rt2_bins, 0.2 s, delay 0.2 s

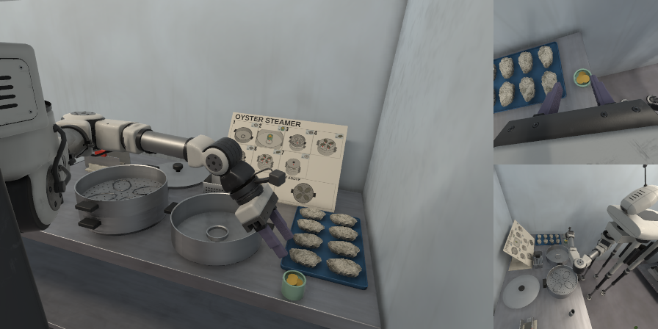R 532 -322 112, -2 -65 -76, -100 3 0, 53. Base. Camera 21 -374 483, 89 25 -37, 29 -95 6

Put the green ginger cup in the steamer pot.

0 127 126 128 128 128 128 83 128 128 128
